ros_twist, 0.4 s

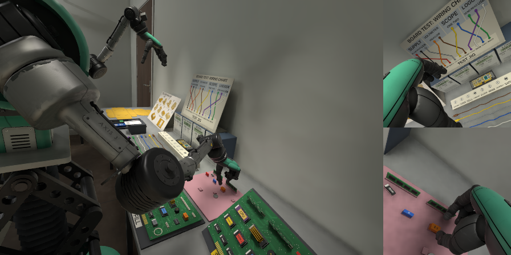R 575 -199 50, 0 -1 -100, 99 -13 0, 10, tips 15 29 124, 15 65 125, 6 43 74, -10 40 66, -22 39 60. L 451 264 498, 0 0 -100, -100 0 0, 96, tips 15 12 123, 21 -106 124, 4 -106 125, -13 -107 122, -28 -104 102. Base. Camera 79 -610 478, 56 77 -31, 82 -57 9

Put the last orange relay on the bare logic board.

right_twist: {linear: {x: 0.001, y: 0.000, z: -0.004}, angular: {x: 0.00, y: 0.00, z: 0.00}}
right_gripper: {position: 0.010}
right_thumb: {thumb_x: 0.000, thumb_y: 0.000, thumb_z: 0.000}
right_index: {index_x: 0.000, index_y: 0.000, index_z: 0.000}
right_middle: {middle_x: 0.000, middle_y: 0.000, middle_z: 0.000}
right_ring: {ring_x: 0.000, ring_y: 0.000, ring_z: 0.000}
right_little: {little_x: 0.000, little_y: 0.000, little_z: 0.000}
left_twist: {linear: {x: 0.000, y: 0.000, z: 0.000}, angular: {x: 0.00, y: 0.00, z: 0.00}}
left_gripper: {position: 0.096}
left_thumb: {thumb_x: 0.000, thumb_y: 0.000, thumb_z: 0.000}
left_index: {index_x: 0.000, index_y: 0.000, index_z: 0.000}
left_middle: {middle_x: 0.000, middle_y: 0.000, middle_z: 0.000}
left_ring: {ring_x: 0.000, ring_y: 0.000, ring_z: 0.000}
left_little: {little_x: 0.000, little_y: 0.000, little_z: 0.000}
cmd_vel: {linear: {x: 0.000, y: 0.000}, angular: {z: 0.000}}
